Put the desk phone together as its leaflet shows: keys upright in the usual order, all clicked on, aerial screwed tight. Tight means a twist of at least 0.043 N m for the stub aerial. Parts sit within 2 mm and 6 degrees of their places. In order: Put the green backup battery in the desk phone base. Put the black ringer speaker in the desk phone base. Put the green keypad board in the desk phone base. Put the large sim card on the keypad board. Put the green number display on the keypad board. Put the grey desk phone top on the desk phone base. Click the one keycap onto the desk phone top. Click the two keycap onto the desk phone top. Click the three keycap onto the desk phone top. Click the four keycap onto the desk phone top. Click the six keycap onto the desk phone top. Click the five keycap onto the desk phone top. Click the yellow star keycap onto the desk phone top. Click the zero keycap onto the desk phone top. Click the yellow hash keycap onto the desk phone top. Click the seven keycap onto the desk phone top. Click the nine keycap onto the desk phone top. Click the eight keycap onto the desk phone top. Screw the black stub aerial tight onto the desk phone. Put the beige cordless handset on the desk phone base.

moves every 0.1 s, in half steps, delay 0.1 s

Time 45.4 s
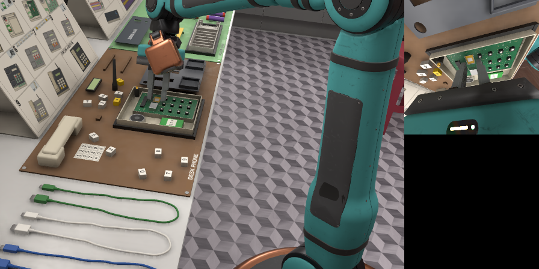C535 R486657507495593463599500486023

R520488506548500493500
R520494506550500493500
R516498506540498496500
R510500504528498496500
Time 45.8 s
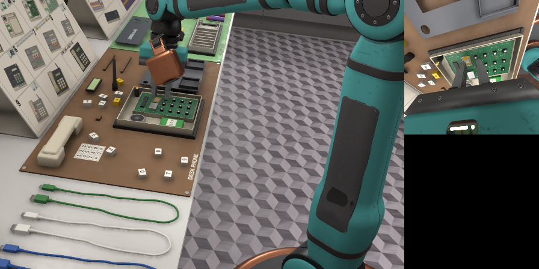C535 R489656509498599488599500486023

R506506502
R504510498
R502512498
R502510498
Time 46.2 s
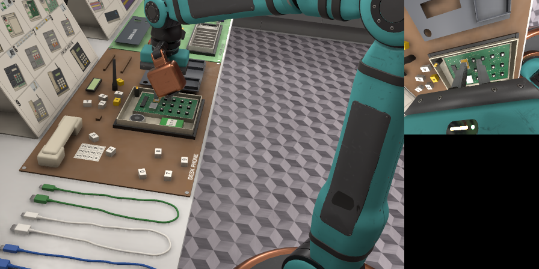C535 R490657509500600500599500487023

R500506500
hold
hold
R500482500
R494458502
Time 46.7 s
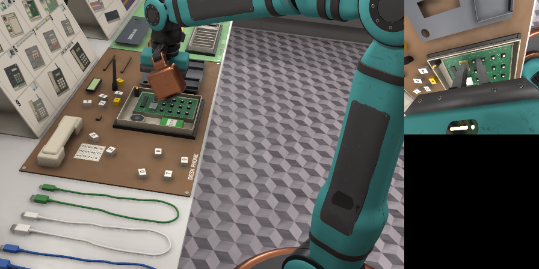C535 R490659509500600500599500487023

R476428506
R456412514
R430416525
R412428533500500500514
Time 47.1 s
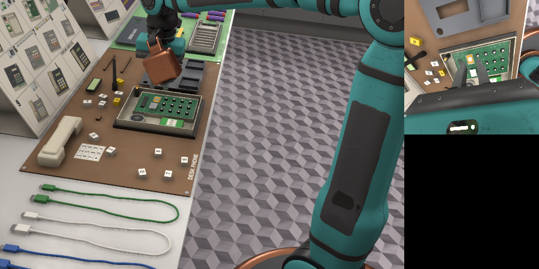C535 R484646511500600500599500487023

R396444537
R390456541
R386470541
R386482541
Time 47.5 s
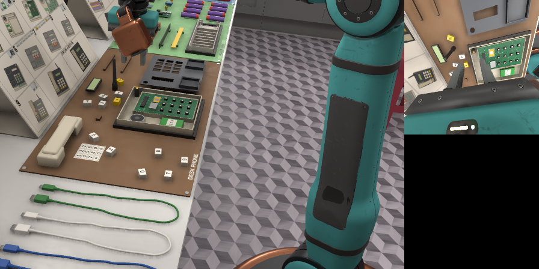C535 R468636518500600500599500487037

R394494537
R410506533
R442520521
R472534510
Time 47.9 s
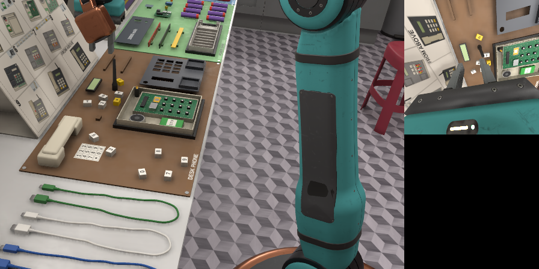C535 R446636526500600500599499487037

R492558502
R498578500
R500580498
R500560498
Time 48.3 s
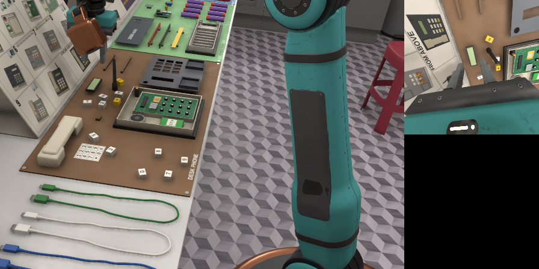C535 R444645526500600500599500487037

R502530498
R502510498
hold
hold
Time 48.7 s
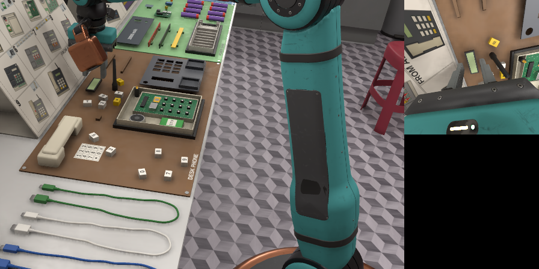C535 R444654526500600500599500487037

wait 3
R500510498
R500520496
R500528496
R502526498
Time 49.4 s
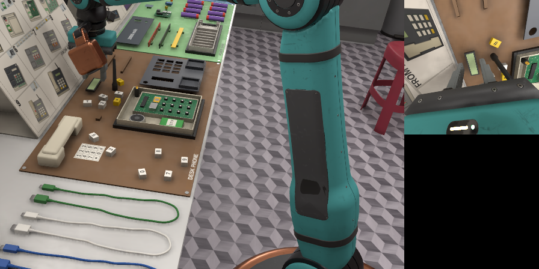C535 R444656526500600500599500487037

R502516498
R502506498
hold
R502498498502498500463
hold
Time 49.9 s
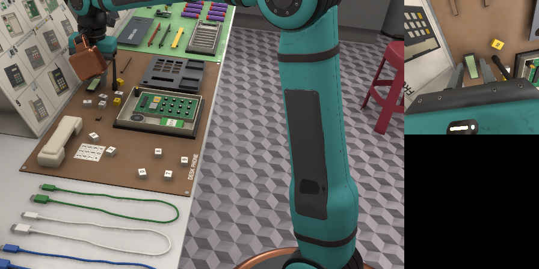C535 R444660526500600500599500487037

R500498498500500500500
hold
hold
hold
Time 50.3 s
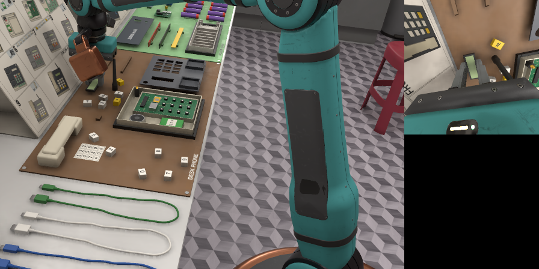C535 R444660526500600500599500487023

R504482492
R508466480
R519456454
R533456430
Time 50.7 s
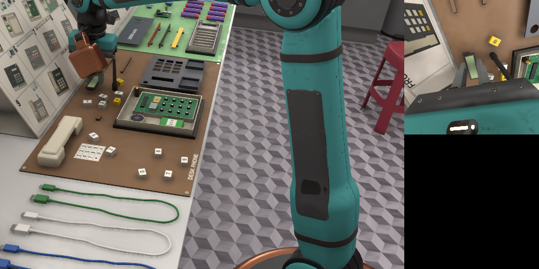C535 R444656524500600500599500487023

R555464417
R573474419
R589486435
R601496455
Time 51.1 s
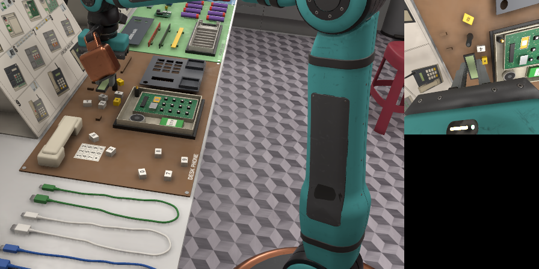C535 R455650510500600500599500487023

R606508481
R600516499500502498500
R576522509
R548522509
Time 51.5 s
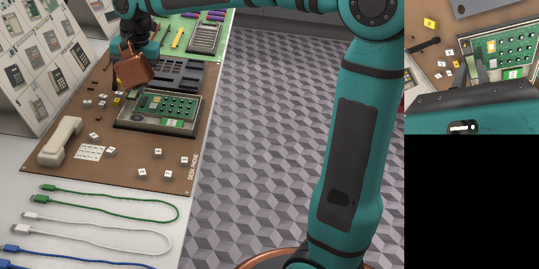C535 R476653507500600500599500486023

R524516504
R510506500500500500500
hold
hold
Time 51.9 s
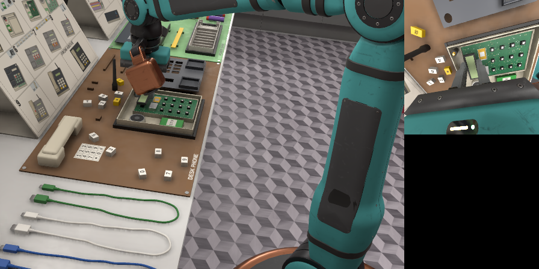C535 R478655508500600500599500487023

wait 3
R500506500
R500514500
hold
R502504498
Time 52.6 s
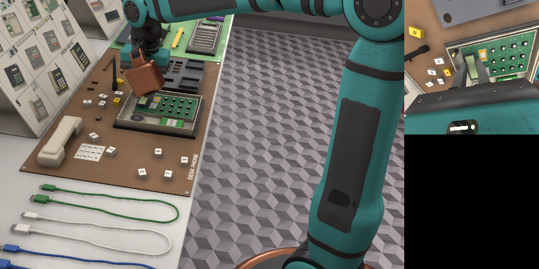C535 R478657508500600500599500486023

R502500498500498500500
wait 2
R500506498
R500510498
R500514498
R502518498
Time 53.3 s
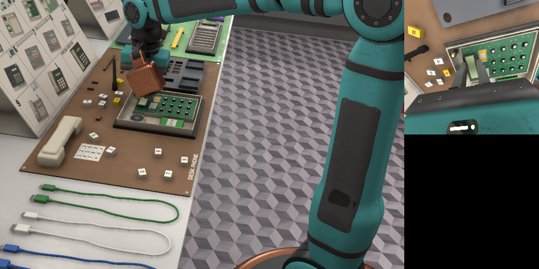C535 R478657508500600500599500487023

hold
hold
R502508498
R502500498500500500510
R502498498500500500507
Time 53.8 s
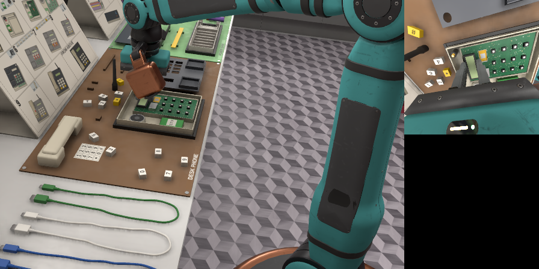C535 R478658508500600500599500487023

hold
hold
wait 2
R504478504500506500500
R510458512500516500500
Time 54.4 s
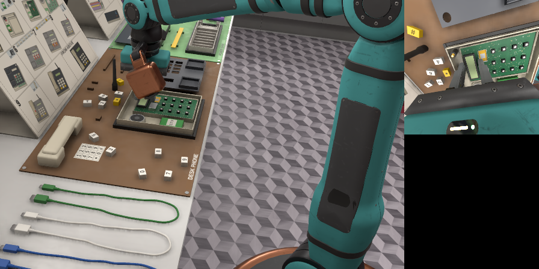C535 R478658508500600500599500487030

R524444534500540500500
R539446554500562500540
R549458569500580500540
R555474573500586500540
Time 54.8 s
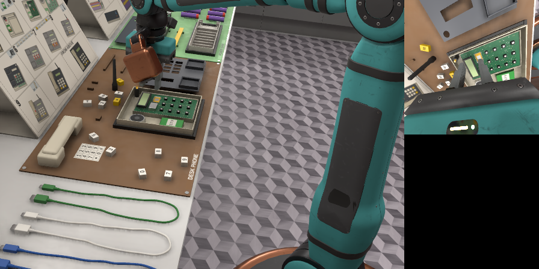C535 R482649513500600500594500465030

R555486577502588500532
R557494575502588500500
R555502575502588500500
R555508575502588500500
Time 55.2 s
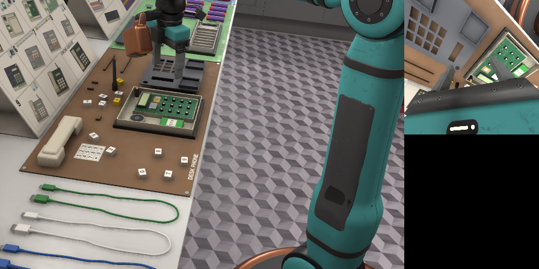C535 R493646530500600500554500416083

R555514575500586500500
R551518569500580500500
R541522556502564498500
R528520538502544498500
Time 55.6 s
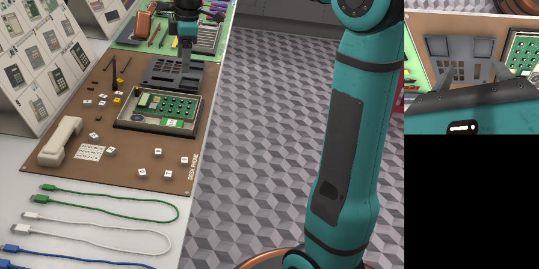C535 R502649542499600499507499400083

R514514518502522498500
R506506506502508500500
hold
hold
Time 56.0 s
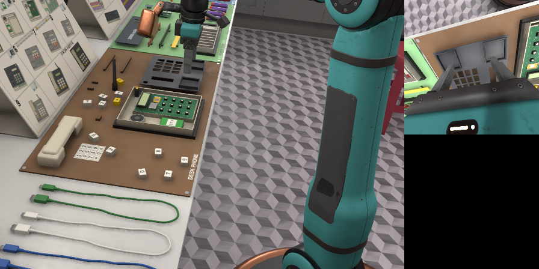C535 R506652548500600500487500401083

hold
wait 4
R500496496
hold
hold
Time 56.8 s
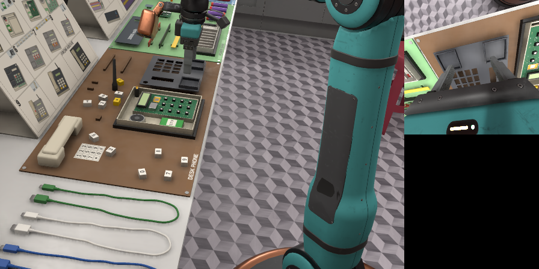C535 R505652548500600500487500401083

hold
R500510496
R498522496
R498530496
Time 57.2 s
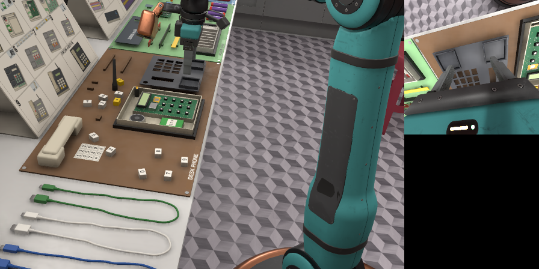C535 R505654547500600500487500401083

R500528496
R502516496
R502504498
hold
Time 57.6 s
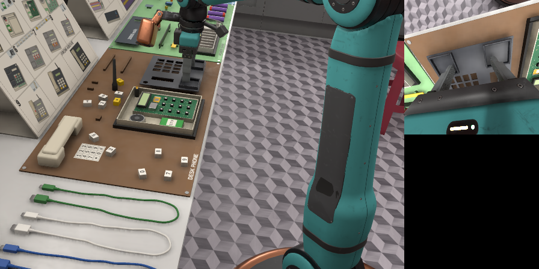C535 R505658547500600500487500401083

R500498498500498500460
R500498498500498500460
R500498498500500500460
R502498498500500500490
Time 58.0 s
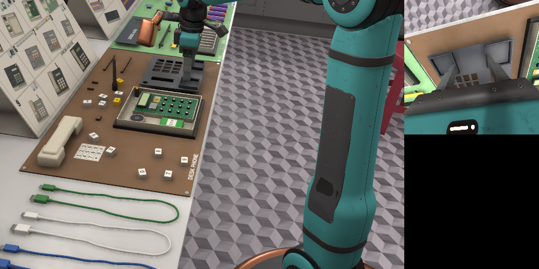C535 R505658547500600500488500401070

R502498498500500500490
R502498498500500500490
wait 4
R498480490500506500500
R494462476500516500500
R483448444502540500500
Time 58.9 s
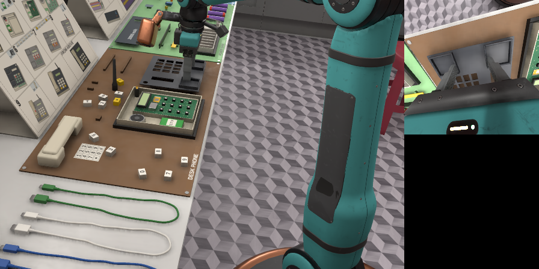C535 R505657547500600500487500401070

R475448412500564500500
R469458392500580500500
R467468384500586502500
R467480380500588502500
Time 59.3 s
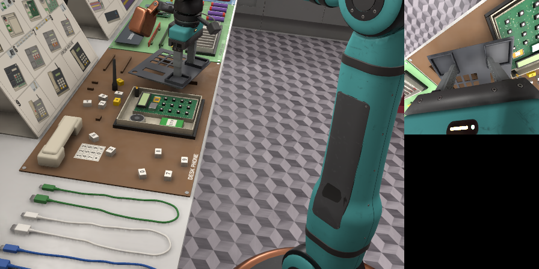C535 R501649533501600500452500412070

R467486380500590502500
R467494380500590500500
R465500380500590500500
R467506382500588502500
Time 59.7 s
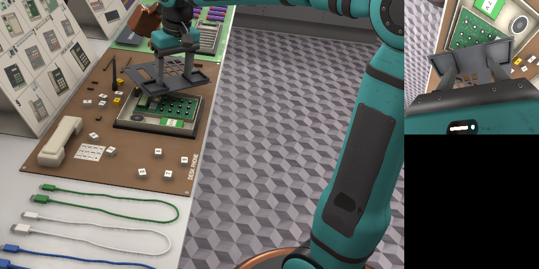C535 R494646508500600501408501460070

R469514390498582502500
R477520416498564502500
R483522444498542500500
R494516472498522500500
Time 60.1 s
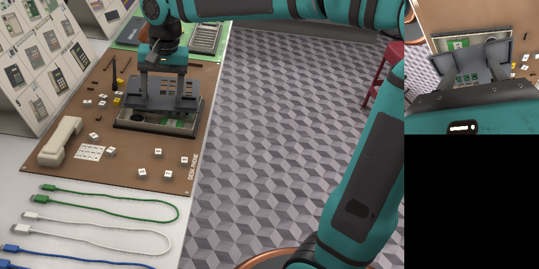C535 R489649490500600501400500507070

R498506488
hold
hold
hold
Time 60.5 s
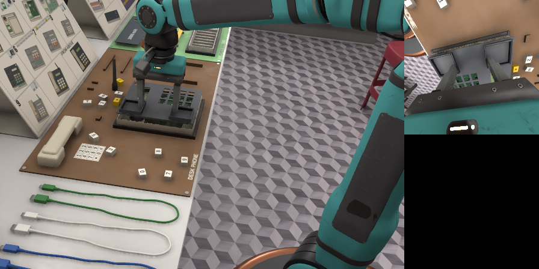C535 R488651487500600500401500514070

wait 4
R502498500
hold
hold
R502498500
hold
hold
R500506500
R500512502
R502518502
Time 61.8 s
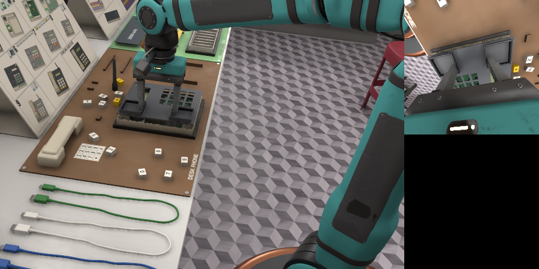C535 R488653488500600500401500514070

R502516500
R502510500
R502502500502500500500
R502500498
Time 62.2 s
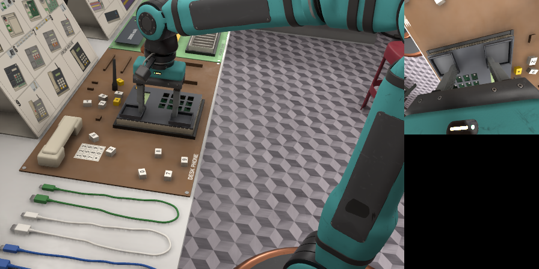C535 R488655488500600500401500513070

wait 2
R502506500
R502512500
R502516500
R500518500
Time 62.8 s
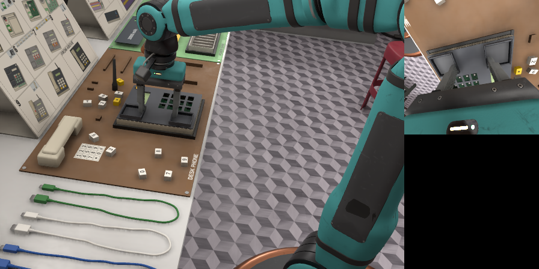C535 R488655488500600501401500514070

R500520500
hold
R502518500
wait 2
R502508500
R502500498500500500510
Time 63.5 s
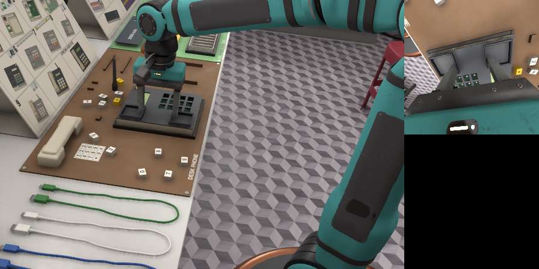C535 R488655488500600500401500514070

R502498498500500500507
hold
hold
hold
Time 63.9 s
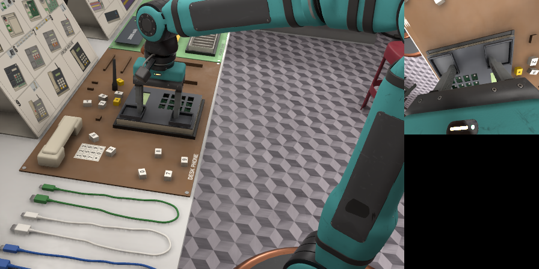C535 R488655488500600500401500514077

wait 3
R498482500
R490468504
R464460512500494500500
R434466521500488500500
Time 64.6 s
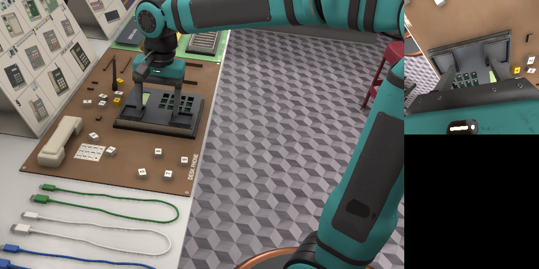C535 R487653488500600500401500514077

R406476529500484500500
R390486535500482500460
R384496537500480500460
R382504537500480500460
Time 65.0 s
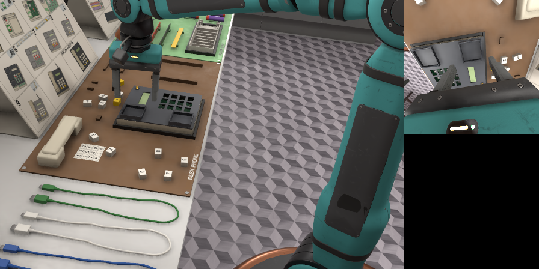C535 R469648494500600500400500503062

R388512537500480502473
R396520533500482502500
R422526525500488502500
R450528515500492502500
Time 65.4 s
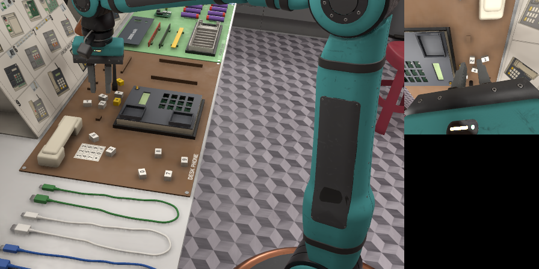C535 R450650500501600500400501491024

R480518506
R494508502
hold
hold
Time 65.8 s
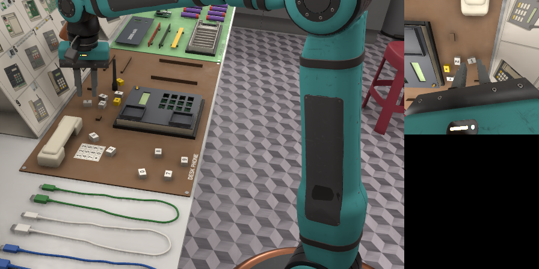C535 R444654502500600500401500488024

R502498498
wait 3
R502508500500496500500
R502518498500494500500
R502526498
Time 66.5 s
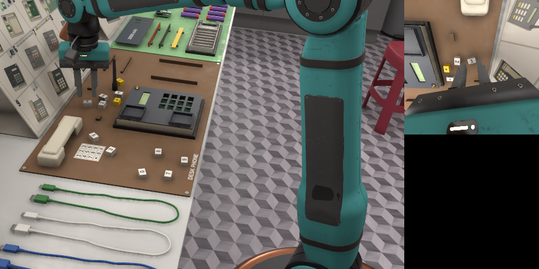C535 R444655502500600500401500486024

R500524498
R500514500
hold
hold
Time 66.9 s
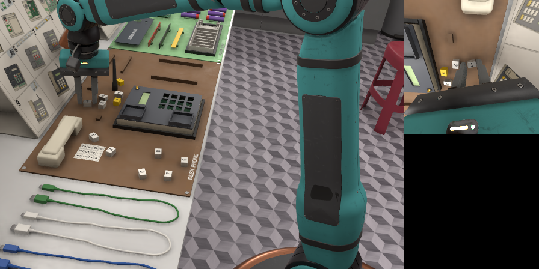C535 R443659502500600500401500485024

R502498498500500500476
hold
hold
hold
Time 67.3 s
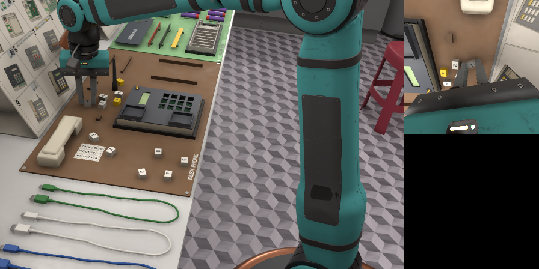C535 R444659502500600500401500485019

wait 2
R508480498500506500500
R516460498500516500500
R536446496500540500500
R556446493500564500500
R572456491500580500500
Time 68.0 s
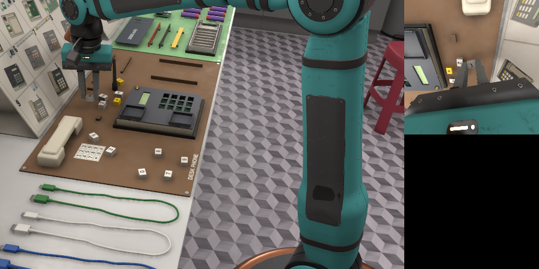C535 R448653502500600500400500502019

R576466489500586500500
R576478489500586498500
R576484491500588498500
R578490491500588498500
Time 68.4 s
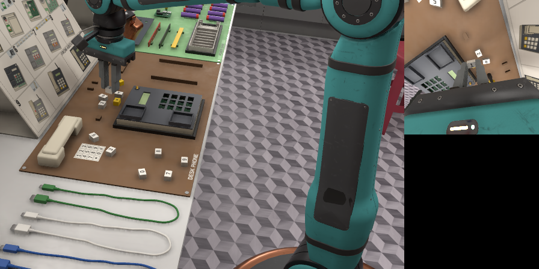C535 R460647500499600500413499549019

R578492491500588498500
R578496491500586498500
R576502489500586498500
R574508489500586500500
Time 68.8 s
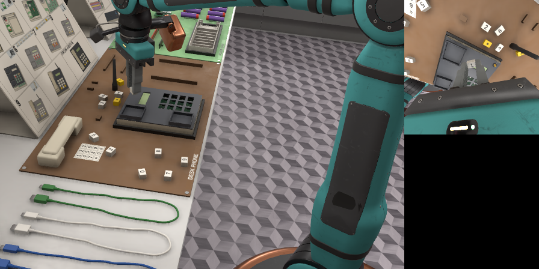C535 R476646499500600500460500592019

R570512491500580500500
R556518493500564500500
R540522496500544498500
R520516496500522498500
